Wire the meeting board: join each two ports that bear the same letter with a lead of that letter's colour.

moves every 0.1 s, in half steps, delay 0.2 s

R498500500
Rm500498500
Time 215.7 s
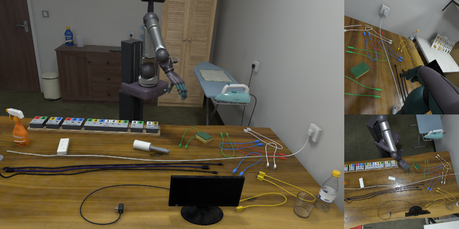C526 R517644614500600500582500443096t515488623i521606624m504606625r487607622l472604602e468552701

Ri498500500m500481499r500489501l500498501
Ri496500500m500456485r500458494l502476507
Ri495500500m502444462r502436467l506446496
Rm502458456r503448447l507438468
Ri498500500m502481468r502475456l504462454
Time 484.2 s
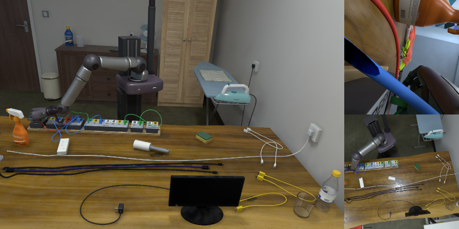C526 R288710632432546557433493426000t515536606i518557608m507544567r490540559l479540554e387611637

R603450396499482488500t503497499i500503500m500500502r500500502e557424475
R622456377499476482500t504501497m499500504r500500502l500500501e563422477
R627464369501472478500t504503495i500499500r500500501l500500501e565426480
R627468375501470476500t502503494e559432487
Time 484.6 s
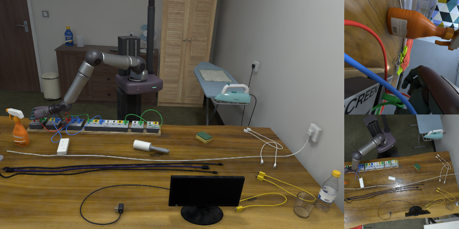C526 R299704620430550551439496421012t516526610i518565607m507543572r490540565l479539559e395599634

R632466385501466474500t499503493e554432497
R639470398500462472500t496502493e548430505
R648470420502458470500t493500494e543426518
R655470442504456470500t491500494e536424528
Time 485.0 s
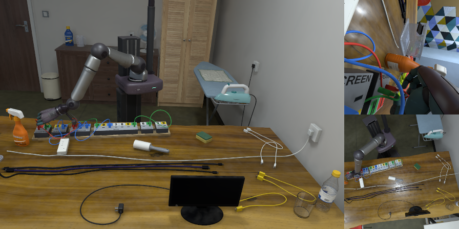C526 R320701599429559538456504410008t525531608i518564608m506543574r490540566l479539560e404589632

R662472461506456470500t491499495e530424536
R667476475508456470500t491499495e526428539
R667476485508458470500t492498495e524434539
R668478491510458471500e524440539
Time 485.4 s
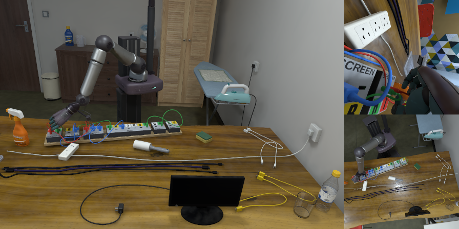C526 R346700588432570522482513403007t520532607i518564608m506543574r490540566l479539560e409577637

R668478499510458471500
R669480505513458473500
R671480509513458473500t498499494
R671480513515458475500
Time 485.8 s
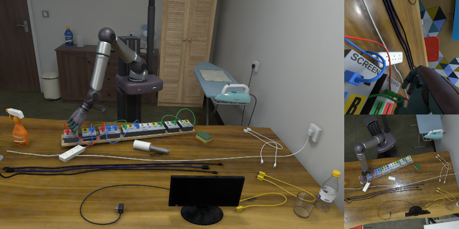C526 R374699586440580510509519402008t515531606i518564608m506543574r490540566l479539560e412569643

R671480517515458475500
R671482519517458477500t501500495
R671484523517458477500t502499496
R671484523519458479500t503499497
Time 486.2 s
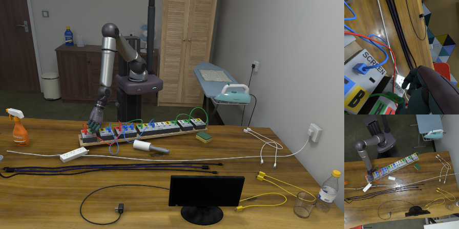C526 R403698587451587503536524410010t513529606i518564608m506543574r490540566l479539560e417564646

R670482525519458481500t502499497
R670484531519460481500t504500497
R676486535519460483500t507501497
R682488540521460483500t512503496
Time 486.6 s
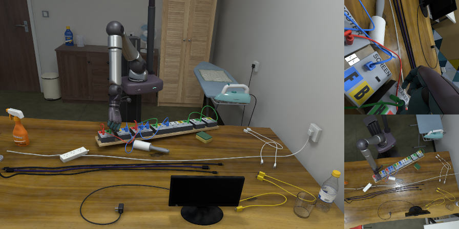C526 R433698590462592501563527427016t507523609i518564608m506543574r490540566l479539560e425562644

R699490549523458483500t523506495e599490479
R506496506500500500500t532510493i500502500e496502498 B500500500
R480498505496510504500t540508491i499510500e486502505
R471498516494516508500t544512488e490498509
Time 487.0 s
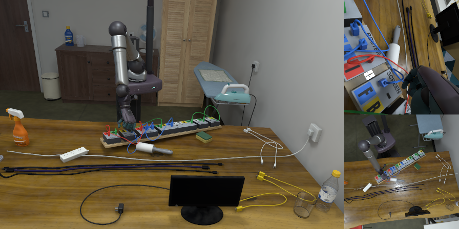C526 R449697588470595500579525444035t482504614i518565608m506543574r490540566l479539560e428562641

Rt532505486
Rt526507485
R539492522
hold
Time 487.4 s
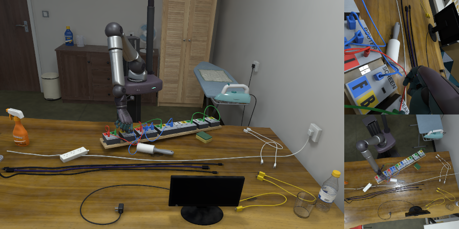C526 R440698587468595498575524439032t503511611i517574608m506543574r490540566l479539560e421564643

R539492526t524503487
R539492526
R537494524t523503488
hold
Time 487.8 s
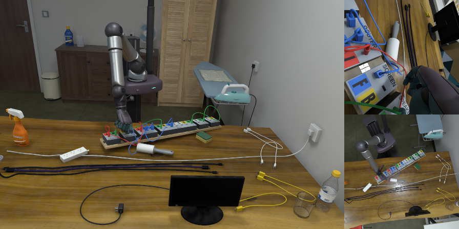C526 R440698587468595498575524438029t505514610i517574608m506543574r490540566l479539560e421564643

R537494524
R537492524
R535492522
hold
